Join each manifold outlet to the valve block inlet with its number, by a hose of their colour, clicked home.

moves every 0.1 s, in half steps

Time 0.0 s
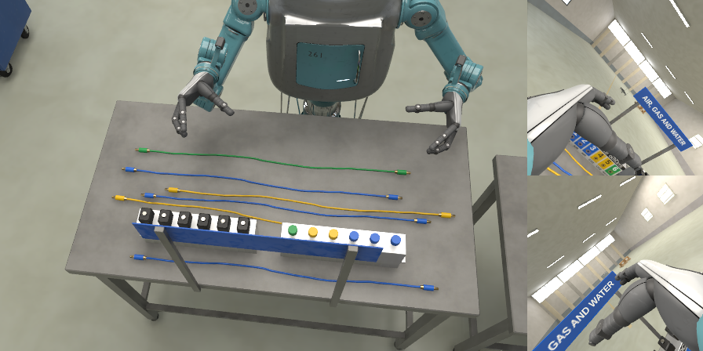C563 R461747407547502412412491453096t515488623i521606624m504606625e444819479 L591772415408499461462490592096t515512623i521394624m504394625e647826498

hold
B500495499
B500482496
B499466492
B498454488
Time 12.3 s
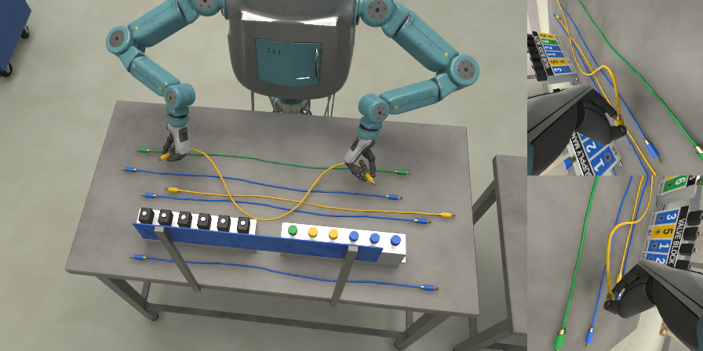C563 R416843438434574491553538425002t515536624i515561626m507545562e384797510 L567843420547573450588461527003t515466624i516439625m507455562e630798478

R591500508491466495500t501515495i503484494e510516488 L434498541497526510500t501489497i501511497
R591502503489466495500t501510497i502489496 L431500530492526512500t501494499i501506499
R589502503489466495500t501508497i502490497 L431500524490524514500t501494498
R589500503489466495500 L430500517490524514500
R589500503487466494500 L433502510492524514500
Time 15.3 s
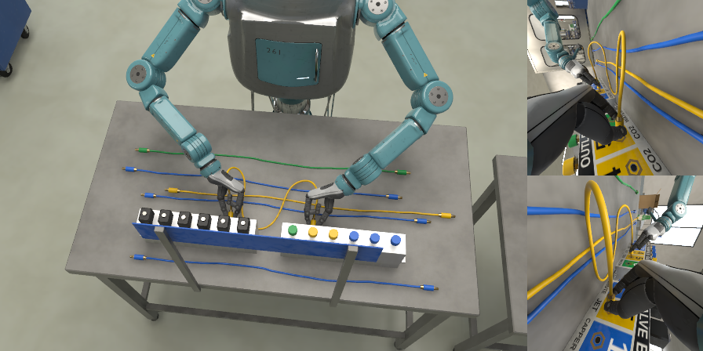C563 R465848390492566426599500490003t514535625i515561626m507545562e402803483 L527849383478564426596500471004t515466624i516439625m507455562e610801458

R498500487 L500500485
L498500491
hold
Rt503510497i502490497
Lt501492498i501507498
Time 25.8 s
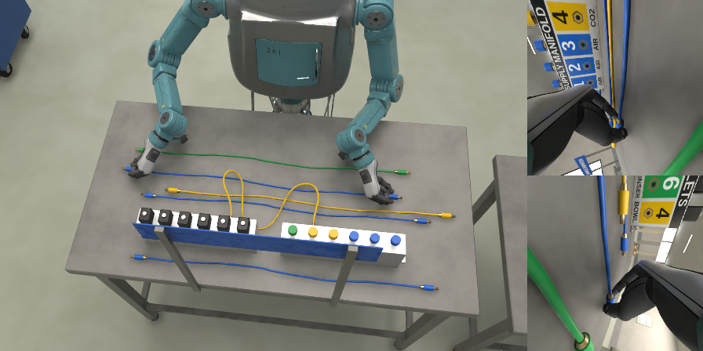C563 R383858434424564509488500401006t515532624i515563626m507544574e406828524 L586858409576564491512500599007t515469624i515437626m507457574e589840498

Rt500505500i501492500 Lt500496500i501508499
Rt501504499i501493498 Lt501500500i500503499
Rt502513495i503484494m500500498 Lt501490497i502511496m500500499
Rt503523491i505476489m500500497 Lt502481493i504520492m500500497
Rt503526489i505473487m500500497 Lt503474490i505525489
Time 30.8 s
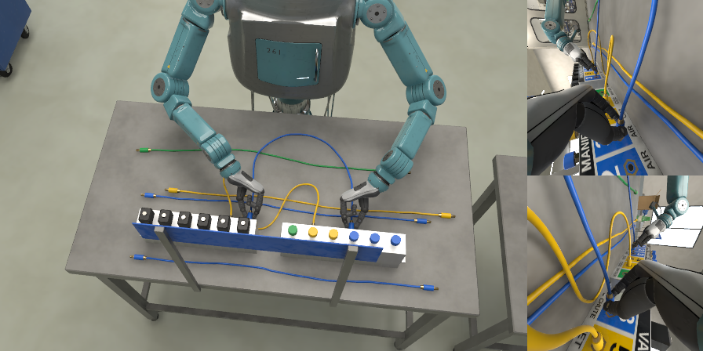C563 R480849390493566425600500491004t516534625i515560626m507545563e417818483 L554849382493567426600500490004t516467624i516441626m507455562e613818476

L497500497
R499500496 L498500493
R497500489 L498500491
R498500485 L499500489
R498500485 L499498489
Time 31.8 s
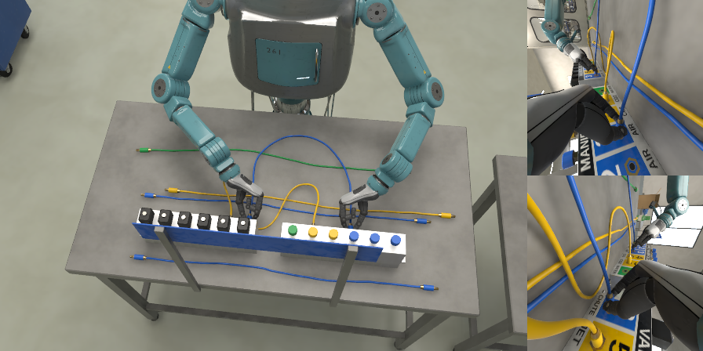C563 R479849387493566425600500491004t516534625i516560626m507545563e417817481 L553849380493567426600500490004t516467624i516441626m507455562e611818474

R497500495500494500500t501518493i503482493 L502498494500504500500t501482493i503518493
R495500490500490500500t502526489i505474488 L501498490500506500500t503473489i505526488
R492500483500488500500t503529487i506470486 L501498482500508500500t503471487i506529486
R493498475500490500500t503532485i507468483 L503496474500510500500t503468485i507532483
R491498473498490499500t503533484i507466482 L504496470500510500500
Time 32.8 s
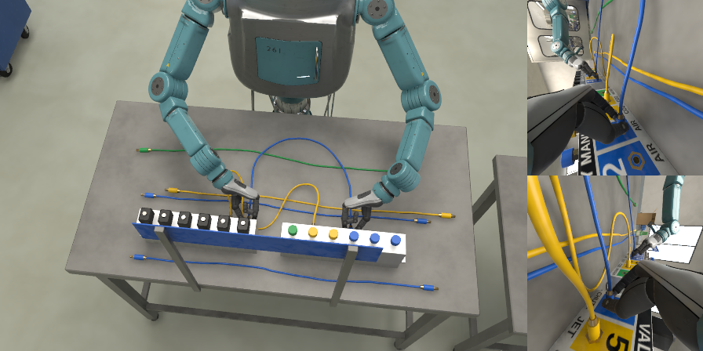C563 R478848383505567426600500507001t520537623i516560626m506545562e417812476 L554848376483569429597500477000t523463623i516440625m507455562e607816468

Lt497472486i507534482
hold
hold
hold
R496500491 L502502492
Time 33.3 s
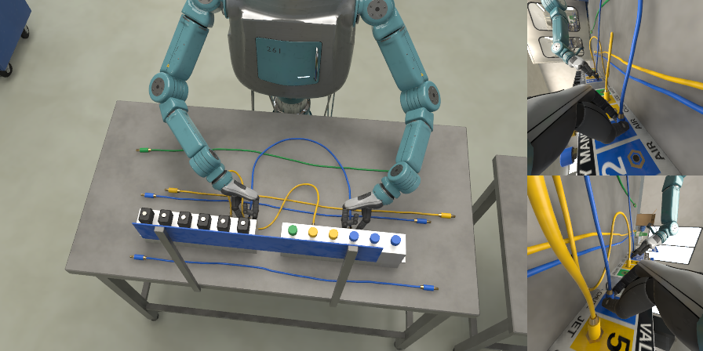C563 R478848383506567426600500507001t521537623i516560626m506545562e417812476 L553848375482567428597500476000t524463622i516440625m507455562e607816467

R501500502 L501500502
R502500507 L502500507
R502498507 L502500507
Rt500529487i506468484 Lt497477490i506528487
Rt501530486i507467483
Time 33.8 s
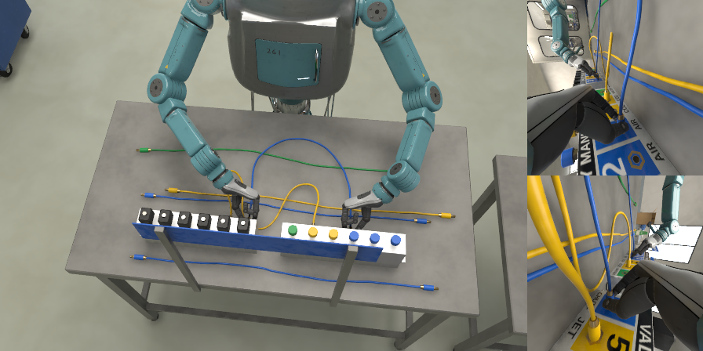C563 R478848384504566425600500506001t519536624i516560626m506545562e416813478 L554848376483567428597500477001t522463623i516440626m507455562e609816469

Rt501532484i507465481 Lt498474488i506531485
Ri507465482 Lt499471486i507534482
R499498502 L499498502500500500500
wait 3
R499500502 L499500502
hold
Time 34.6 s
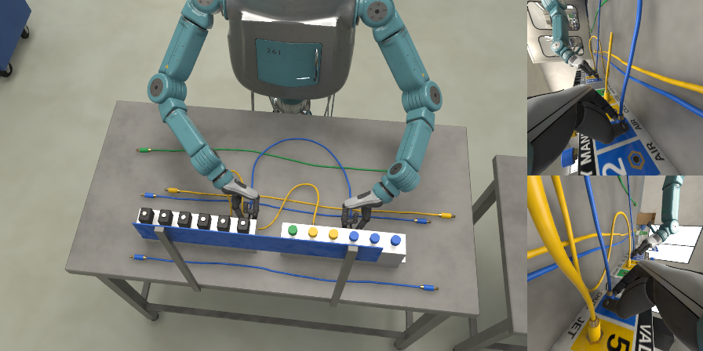C563 R478848384505566425600500506001t519536624i515560626m506545562e416813478 L553848376483567427597500477001t522464623i516441626m507455562e608816469

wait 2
Rt501530485i507467483 Lt499472487i506532484
Rt500515495i503483494 Lt499486495i503516494
Rt500499500i500500501 Lt500501500i500499500
Ri500501500
R500500500t500499500i500501500 L500500500t500501500i500499500
Rt500499500i500501499 Lt500501500i500499500
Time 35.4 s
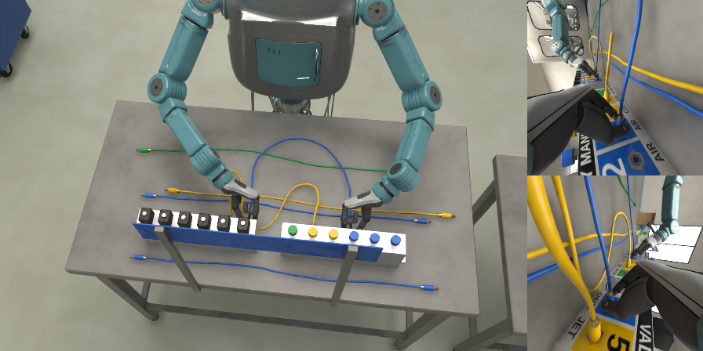C563 R478848384505566425600500506005t519534624i515563627m506545562e416813478 L553848376483567428597500477005t522466623i515438626m507455562e608816469

Rt500497500i500502499 Lt500503500i500497500
Rt498491500i500507499m500500502 Lt496507500i499494499m500500502
Rt497493500i500506499m500499507 Lt495507501m500501507
Rt497496500i500503499m500499505 Lt495504501i500497500m500501505
R500498500m500499507 Lt496502500m499501507
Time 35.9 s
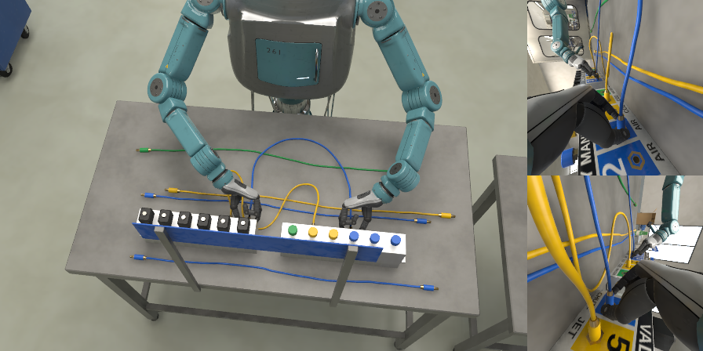C563 R478848384505566425600500506015t517527624i515568625m506544568e416813478 L553848376483567427597500477014t517473624i515432625m507456568e608816469

R497480503499504498500i500499500m500501504 L503482503501496502500m499500505
R493452509495510494500t499500500 L509454507503490505500t499500500m500500505
R487430511490518493500m500500502 L514430508502484509500
R480416511488524490500m500500502 L515416506501478513500m500500502
R469424512488528490500 L521422506501474513500
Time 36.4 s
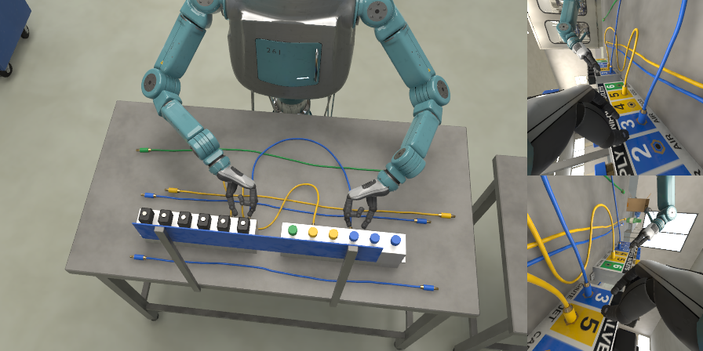C563 R475832386497560420599494492015t516526624i515568625m506544573e411812481 L557833377488567426599507491014t516474624i515432626m506457574e614814471

R461442514490530493500m500500502 L527440508499470510500
R456462516489534495500 L531462509497468510500
R453476518488536497500m500499501 L531476509497466510500
R449486517490536497500 L533484509498466508500
R448490516492534498500 L535490510498466506500
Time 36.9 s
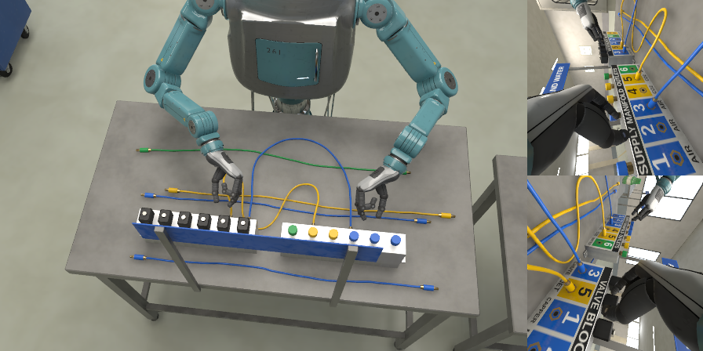C563 R461824391474554420592488462014t516526624i515568625m506543574e409819491 L566824380506565424597515521014t516473624i515432626m506457574e620813478

R448494516492534498500 L535492510498466506500
R449496517492536498500 L533494509498466506500
R449498517492536498500e530538532 L535496508496466505500
R450498515494536500500 L535498508497466503500
R450498515496536501500 L535498508499464502500
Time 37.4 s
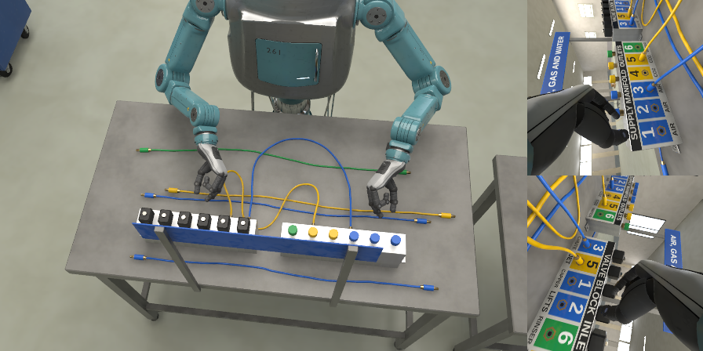C563 R446823395450550429575483436014t516526624i515568625m506543574e415828499 L576823382526564428585520549014t516473624i515432626m506457574e618819485

R448498514498536499500 L533498507499464502500
R448500516499536498500 L533498507500464500500
R448500514501536498500 L533500507502464501500
R448500514502538499500 L534500506502464499500
R451500513504536499500 L532502505503466497500
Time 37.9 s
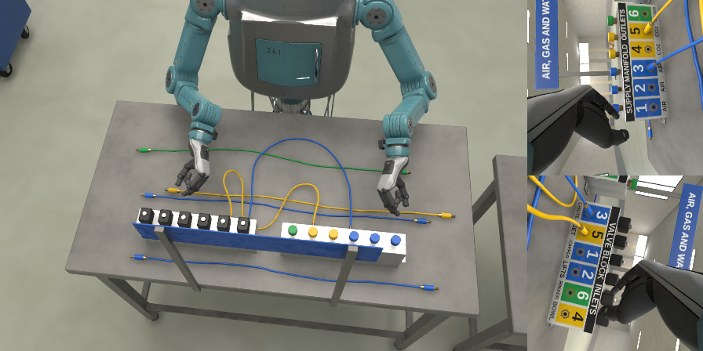C563 R432823400431551449549482415014t516526624i515568625m506543574e421832502 L586823384548565441564520574014t516473624i515432626m506457574e610826486

R451502513506536500500 L532502505505466497500
R449504512507536498500 L531504507506466495500
R449504512507536498500 L532506505506466495500
R447506510507534496500 L532508503506466495500
R447514512509534496500 L534514504507466496500
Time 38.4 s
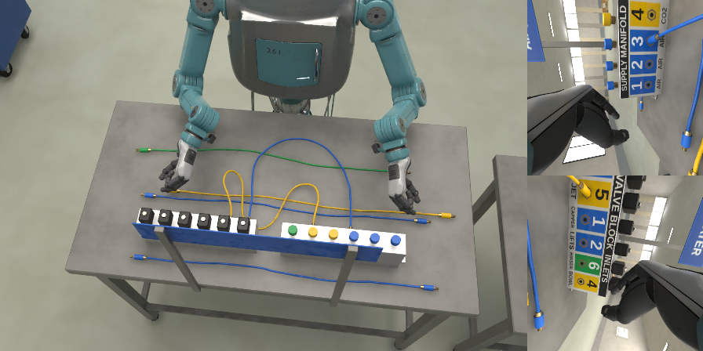C563 R419824404421555474522487403014t516526624i515568625m506543574e426833498 L594824386564566460541514590014t516473624i515432626m506457574e603829482

R446520514509534496500 L534520506508466494500
R446536514510532493500 L534536506510468495500
R444558513513530489500 L536558506512470495500
R451566511511524491500 L532564503512476495500
R464560508509516492500 L524562503511484497500
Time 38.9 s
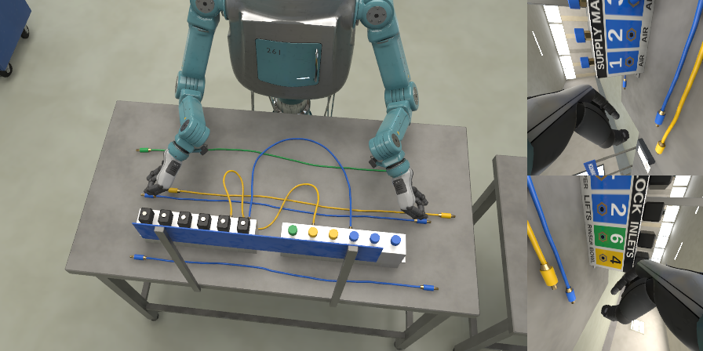C563 R403837409422562504493497400014t516526624i515568625m506543574e428833496 L605837389575565488514503599014t516473624i515432626m506457574e598830480

R477542506506510493500 L516544502509490498500
R489524503504504495500 L508526502
R494510500 L504512501502498501500
hold
R500500500
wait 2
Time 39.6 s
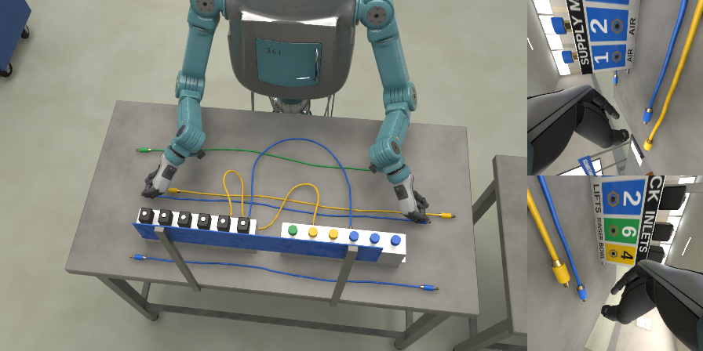C563 R401842410424564508490500401014t516526624i515568625m506543574e428833497 L607842389575565493510500599014t516473624i515432626m506457574e596831481

R500506500 L498504499
R502532501 L496532499499500498500
R502560501 L492560498
R501568502502498501500 L494568500
R500558500 L498558501
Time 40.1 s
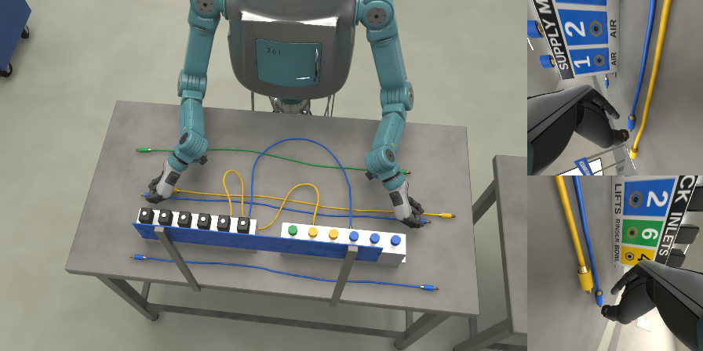C563 R401854410424564508490500400014t516526624i515568625m506543574e430835500 L605854389576564492510500600014t516473624i515432626m506457574e595833483

R500542500 L500542500
R502526501 L500526500
hold
R500504500 Lt501500500
Rt500504499i500496499
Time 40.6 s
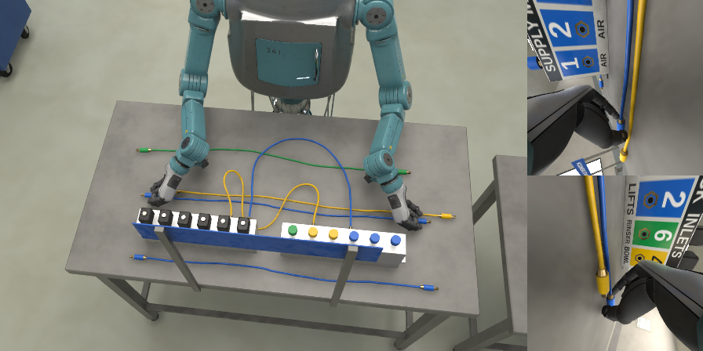C563 R401858410424564507490500400014t515527624i515568625m506543574e430836501 L605858389576564492510500599014t513473624i515432626m506457574e594834485

Rt501509498i501491498m500500497
Rt502515496i502486496 Lt503501501
Rt502516495i503483495m500500497 L502506501t503498501i500505500
Rt502518493i503481493m500500497 Lt502496501i500506500
Rt502517494m500500497 L502508501t502495500i500506500
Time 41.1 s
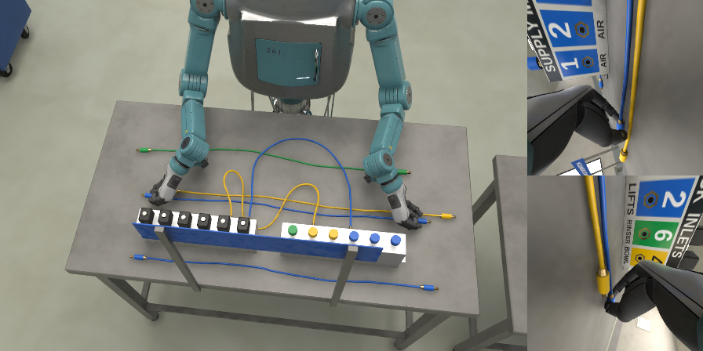C563 R401858410424564507490500400002t515535622i516560624m506543570e430836501 L605858389576564492510500599010t512472625i515437626m506457574e594834485

Rt502518494i503481493m500500497 L502508499t502494500i500506500
Rt502519493i503480492m500500497 Lt503493500i500506500
Ri504480492m500500497 Lt504493500i501507500
Rt503520493i504479492m500500497 Li500504500
Lt505488497i502511497m500500499
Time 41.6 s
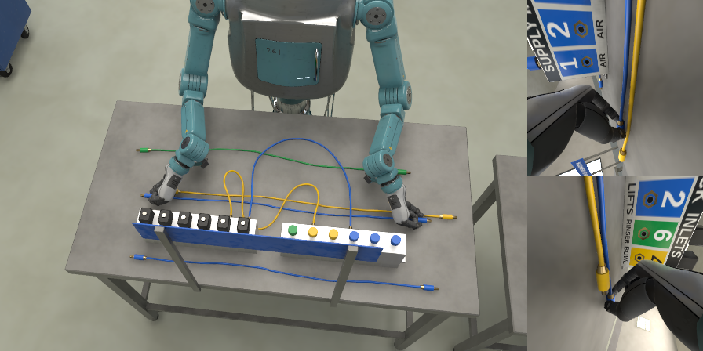C563 R401858410423564507490500400001t515536623i517560624m507543565e430836501 L605858389576564492510500599005t511469625i516442627m506457574e594834485

Rm500501498 Lt506477493i504521492m500500497
Lt507468488i506529486
Lm500500497
Lm500500497
Lm500500497
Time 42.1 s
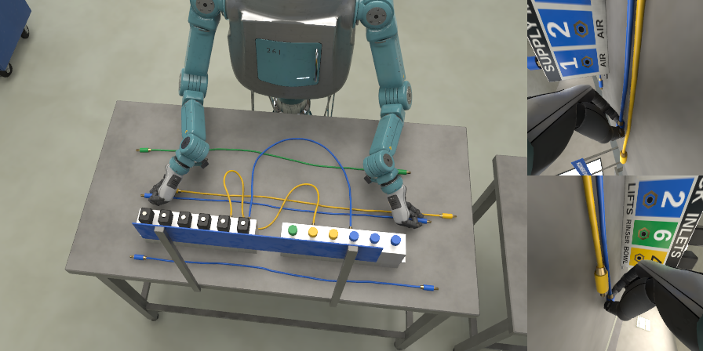C563 R401858410423564507490500400002t515536623i517560624m507544563e430836501 L605858389576564492510501599001t510466625i516443626m506457569e594834485

Lm500500497
hold
R501498502501498498500t502518493i502481492m500501499 L501500502504502501500t508472489i505526488m500500497
R502480507501488498500t502516494i501483493 L500482506507512504500t508474490i505524489m500500497
R504458514500478500500t502515494i502484494 L499462512513520506500t507476491i504523490m500500497
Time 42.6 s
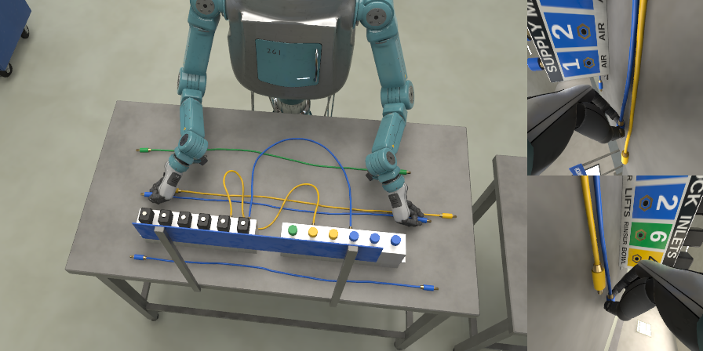C563 R402855411424564503496500400002t515535623i516560624m507545563e429836503 L605856389575566490516497599002t510466625i516443626m506456565e595834485

R509446526500470500500t501508497i501491497e453494541 L498446522515528506500t507477492i504522491m500499498
R512448537500464500500t501504499i501495499 L495446532517532505500m500499498
R519460549500464500500t501506498i501494498 L492458543517534505500t506478492i502521491
R523474559502464501500t501508498i501492498 L490470557515534504500m500499499
R527484566502464501500t501510497i502490497 L489480568514536502500t506479493i499521491
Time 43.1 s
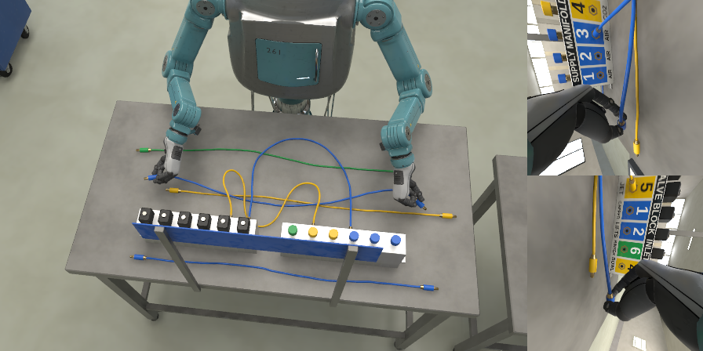C563 R407845422426564479528500404004t516535623i516561625m507545562e416834518 L603845400567571478545485588000t508461623i529446626m506455563e608829491

R528490568501464498500t501511497i502488496 L485486573515536500500t508483495i492519491
R531494567501464498500t501512496i502486495 L481492574512536501500t511487496i492520491
R537494559500464500500 L476494568510536503500t515485495i498521491
R544494548500464500500t500513496i502485495 L470494562506538502500
R552496538502464499500t500512496i502486495 L460496553501538502500
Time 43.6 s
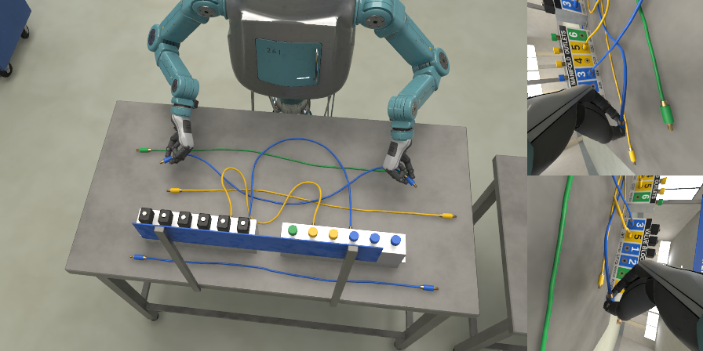C563 R418843437438565455559500419003t516535623i516560625m507545562e404825539 L596843418556573462572479566003t513467625i517443626m506455563e622823506

R559498527502464499500t500507498i502491497 L449498541497536503500t509479493i502520492
R562500516500464500500t500506499i501493498 L442500529493536504500t504478492
R563502504500464500500t500504499i501495499 L441502518490536505500
R561504490501464498500 L444502507490536507500e506494516
R549504473501462498500 L449504488490536507500t504479493i497521490
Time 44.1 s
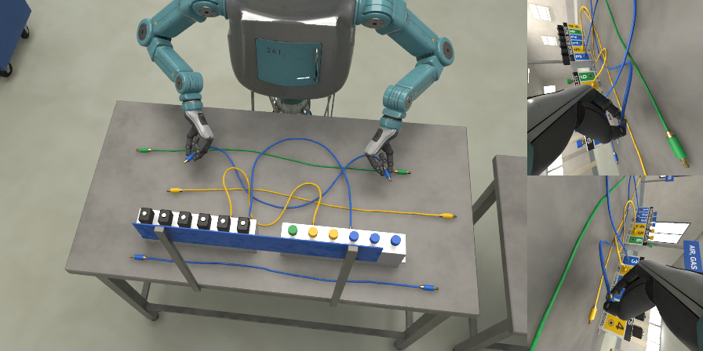C563 R435843437456565438582500443004t516534624i516561625m507545562e397819540 L580843423536572441591487540002t513466625i523443627m506455563e625820515

R536506456501462498500 L457506467490536507500
R523508436500464500500t500506498i501493498 L467508447490538507500t507480493i496522490
R512508420500464500500t500508498i501491497 L475510428491538508500
R504510407502462499500t500510497i501490497 L481512413493536509500t512481494e512474422
R496512399502464499500t501512496i502488496e488464403 L486512402493536509500i500520491e495484415
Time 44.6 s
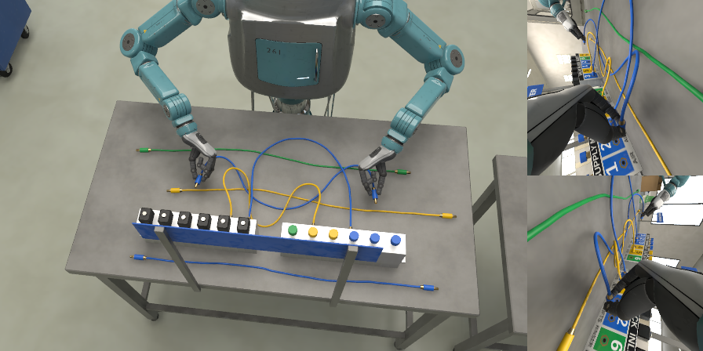C563 R440846417480566428596501473004t515534624i516560625m507545562e389810520 L571846405509568427600496508003t514467625i517443626m506455563e629814502

R491512395501468498500t501513495i502487495e507478404 L489514395493534509500e476496410
R493510400499474498500t502514495i502486495 L490514397494528507500t505478492i502519492
R497510418498482499500 L489512414496518505500
R498510441 L491510437498510501500
R498506464500496500500 L494506463
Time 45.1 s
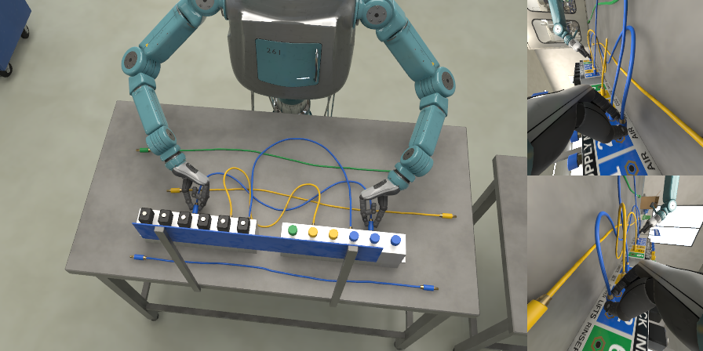C563 R439848395492566425599500490003t515534623i516560625m507545562e394809500 L568849382492565425600500490003t516467625i519443626m506455563e620816481

R499504483i502487496 L499504481500502500500
Rt501508498i501492498 Lt503478493i500520492
Rt501505499i501495499
hold
R500500500i501495498 L500500500
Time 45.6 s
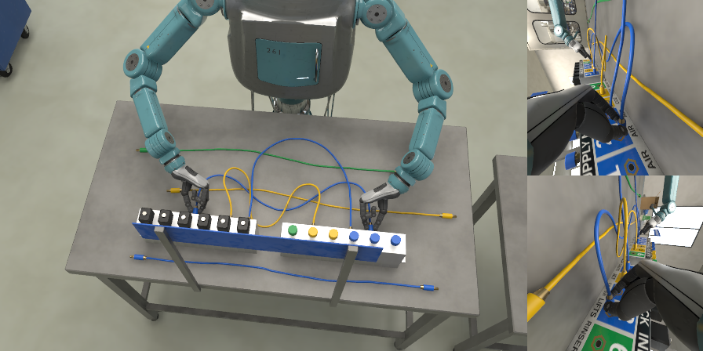C563 R438849394493566425600500490004t515534624i516560625m507545562e395809498 L568849381492565425599500489003t516467625i516443626m506455563e618816479

Rt501507498i501494498 Lt502478492
hold
hold
Lt501479493
hold
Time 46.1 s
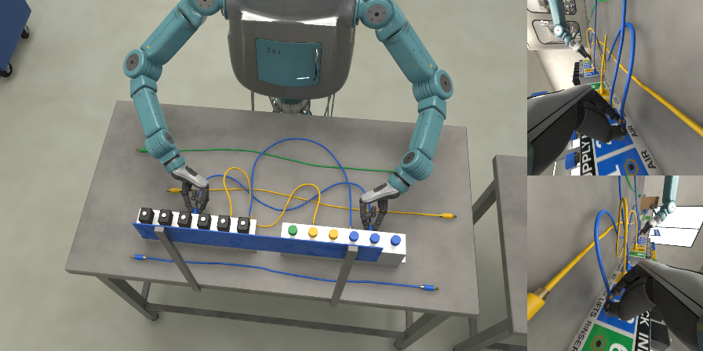C563 R438849394493566425600500490004t515534624i516560625m507545562e396809498 L568849381492565425599500490003t515467625i516443626m506455563e618816479

hold
hold
hold
hold
hold
